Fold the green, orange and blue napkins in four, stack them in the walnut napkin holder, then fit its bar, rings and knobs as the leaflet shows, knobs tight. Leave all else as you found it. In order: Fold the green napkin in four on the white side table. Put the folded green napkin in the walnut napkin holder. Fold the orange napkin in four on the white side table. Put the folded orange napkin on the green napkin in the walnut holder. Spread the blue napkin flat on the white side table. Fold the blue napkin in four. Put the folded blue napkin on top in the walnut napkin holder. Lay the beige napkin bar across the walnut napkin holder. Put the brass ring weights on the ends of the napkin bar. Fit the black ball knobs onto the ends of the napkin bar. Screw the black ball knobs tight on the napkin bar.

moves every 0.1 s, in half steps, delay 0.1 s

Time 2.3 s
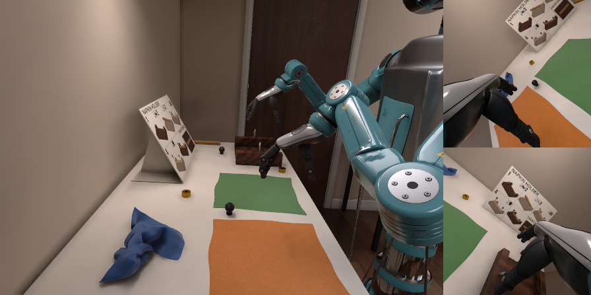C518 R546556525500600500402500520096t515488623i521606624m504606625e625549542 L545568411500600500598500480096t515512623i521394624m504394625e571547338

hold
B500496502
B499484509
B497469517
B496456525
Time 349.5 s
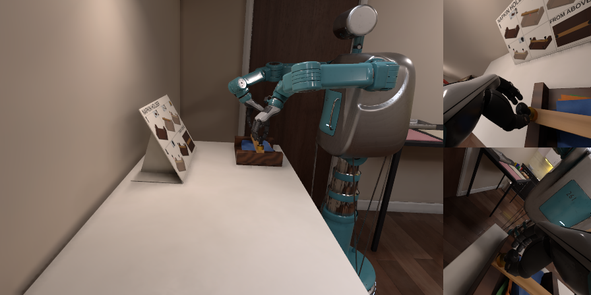C518 R548578596500600500600500498033t515523624i524571625m506571626e573513638 L547578537500600500572500569033t515477624i524430625m506429625e571512485

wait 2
Rt500502500m500498499 Lt500499500m500501500
Rt500507500i500494500m500492499 Lt500493500i500506500m500507500
Rt500511500i500489500m500489500 Lt500489500i500511500m500512500
Rt500507500i500492500m500493500 Lt500492500i500508500m500508500
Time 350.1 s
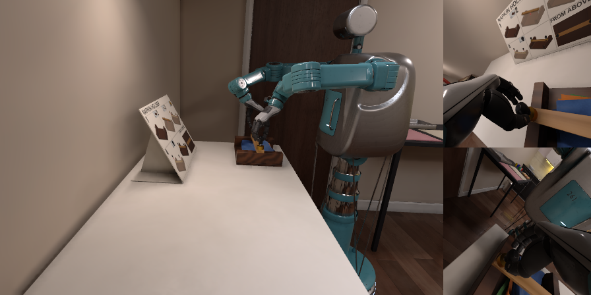C518 R548579596500600500600500498029t515525624i524570625m506569625e573513638 L547578537500600500573500569031t515476624i524430625m506431625e571512485

Rt501505498i500501499m500501499 Lt500496499i499499500m500499499
Rt502518494i499498498m500496496 Lt501484495i499501498m500502497
Rt503530488i498491496m499490494 Lt503473489i498508496m499509494
Rt503530488i498489496m499488495 L498500498500498500500t503470488i498511496m499511495
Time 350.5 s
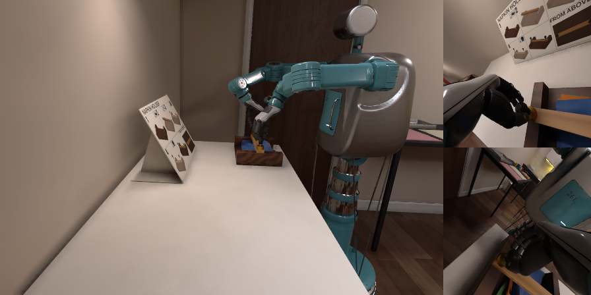C518 R548579596500600500600500497020t515529624i524565624m506565624e573513638 L547578537500600500573500568021t515472624i523436625m506436624e571512485

Rt503530488i498486496m499485494 L498500498500500500500t503469488i498514496m499514495
R502498500500518500500 L498498498500516500500m500514495e503488490
R500500500500540500500 L498500498500540500500
R500500500500568500500e513500554 L498500498500568500500
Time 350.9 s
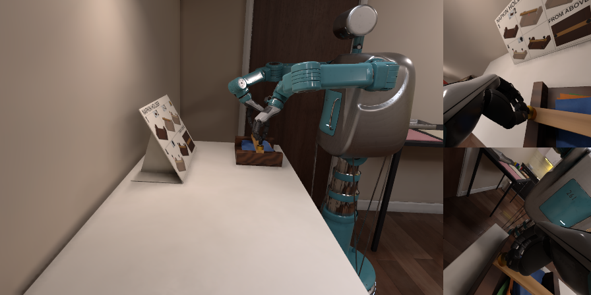C518 R548579596500600501599500488018t515530624i523564625m505564624e574514640 L547578537500600500578500562019t515471624i523437625m506437624e572510482

R500500500500590500500 L498500498500592500500e527472428
R500500500500602500500 L498500500500604500500
R500500500498606502500e539492596 L498500500500606500500e545476414
R498500500498608502500 L498500498502608500500
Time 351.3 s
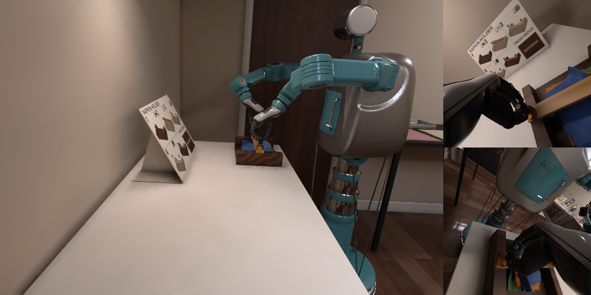C518 R548579596500600501578501437018t515530624i524564625m505564624e578513653 L547578537500600500599500511019t515471624i523437625m506437624e576506471

R498500500498606500500e546478581 L500502498502608500500e546472436
R498500500498596500500 L500502500500598500500
R498500500500584500500 L500502500500586498500
R496500500500576500500e522456524 L502502500502578498500e500432524
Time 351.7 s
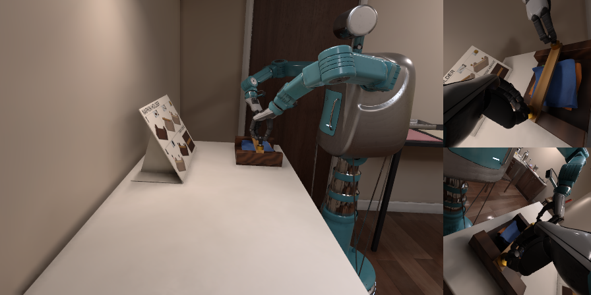C518 R548579596500600501513501401018t515530624i524564625m505564624e587509670 L547578537500600499579499439018t516470624i523437625m506437624e584500458

R496500500500560500500 L500502500502562500500
R496500500498546502500e503446494 L498500500500544500500e492472523
R496500500500540502500 L496500500500538500500
R496500500500538500500e499462490 L498500500500538500500e505560474
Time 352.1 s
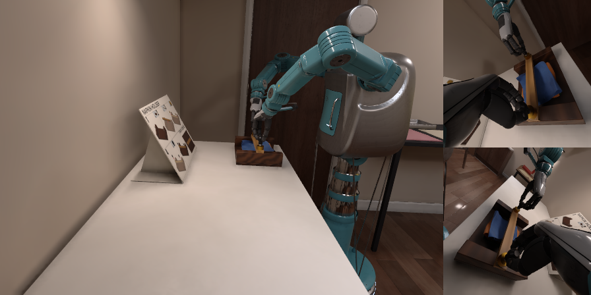C518 R548579596500600500464500407018t515530624i524564625m505564624e590496672 L547578537500600499541499409018t515470624i523437625m506437624e584492462

R496500500500538500500e502488498 L498500500500538500500e504538482
R498500500500542500500 L498500500500542500500e502570484
R498502500502552500500 L498500500500554500500
R498500500502560500500 L500500498500560500500
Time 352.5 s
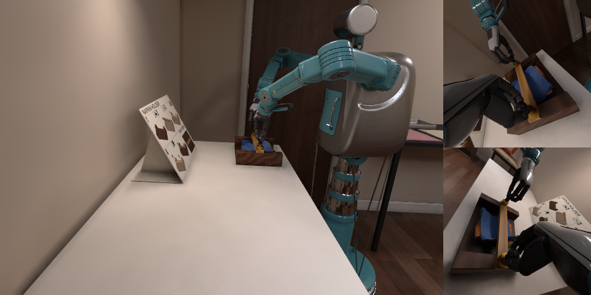C518 R548579596500600500438500421018t515530624i524564625m505564624e591497673 L547578537500600500512500401018t516470624i523437625m506437624e584506458

R498500500500566500500 L500500500500566500500
R498500500500582500500e482536482 L500500500500580500500
R496500500500598502500 L500500500500598500500
R496500500500606502500e454524437 L500500498500606500500
